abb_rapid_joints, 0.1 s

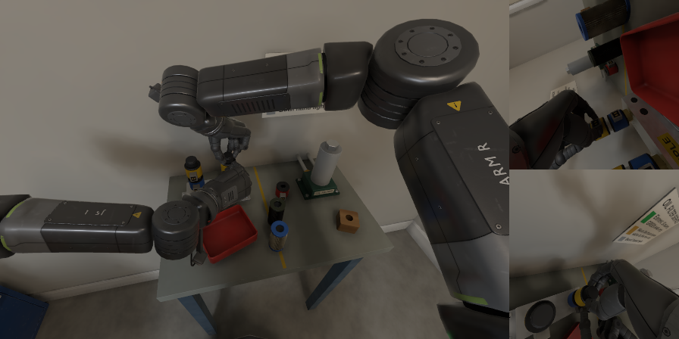R joints 119 10 -108 88 82 -97 121, 538 -45 961, -1 1 -100, 68 -73 -1, 20, tips 13 29 124, 24 64 125, 6 64 124, -10 40 59, -21 40 53. L joints 92 27 -104 123 -2 -57 15, 504 -46 928, 95 -1 -31, 0 100 0, 4, tips 16 -33 124, 16 -60 125, 7 -45 62, -10 -43 56, -22 -42 51. Torso joints 217. Base. Head -12 38. Camera 135 -18 1306, 69 -17 -70, -21 -98 3
T_ROB_R: MoveAbsJ [119.4,9.6,-107.8,87.8,81.9,-96.6,120.7], vmax, fine, tool0;
T_ROB_R: g_MoveTo 19.9;
T_ROB_R: Set_thumb [13.3,28.8,123.9];
T_ROB_R: Set_index [24.0,63.7,124.6];
T_ROB_R: Set_middle [5.8,63.6,124.2];
T_ROB_R: Set_ring [-9.6,40.1,58.8];
T_ROB_R: Set_little [-21.1,39.7,53.5];
T_ROB_L: MoveAbsJ [92.4,27.2,-103.5,123.2,-1.6,-57.4,15.0], vmax, fine, tool0;
T_ROB_L: g_MoveTo 4.4;
T_ROB_L: Set_thumb [15.5,-33.2,124.3];
T_ROB_L: Set_index [15.6,-59.9,125.2];
T_ROB_L: Set_middle [6.8,-45.3,62.3];
T_ROB_L: Set_ring [-10.4,-43.3,55.5];
T_ROB_L: Set_little [-22.2,-41.7,50.6];
Set_torso [216.8];
Set_base [0.0,0.0,0.0];
Set_head [-12.4,38.0];

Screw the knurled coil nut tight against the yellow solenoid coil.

T_ROB_R: MoveAbsJ [117.2,2.2,-108.6,73.8,90.4,-107.3,136.2], vmax, fine, tool0;
T_ROB_R: g_MoveTo 5.0;
T_ROB_R: Set_thumb [17.3,45.8,118.9];
T_ROB_R: Set_index [22.0,56.7,122.6];
T_ROB_R: Set_middle [5.8,57.6,122.2];
T_ROB_R: Set_ring [-9.6,41.1,56.5];
T_ROB_R: Set_little [-21.0,40.5,52.1];
T_ROB_L: MoveAbsJ [92.0,27.2,-103.7,123.0,-2.0,-57.2,15.1], vmax, fine, tool0;
T_ROB_L: g_MoveTo 0.0;
T_ROB_L: Set_thumb [18.0,-47.2,120.2];
T_ROB_L: Set_index [17.7,-45.9,120.3];
T_ROB_L: Set_ring [-10.7,-43.5,55.4];
T_ROB_L: Set_little [-21.7,-41.7,50.5];
Set_torso [218.4];
Set_base [-0.2,0.0,0.0];
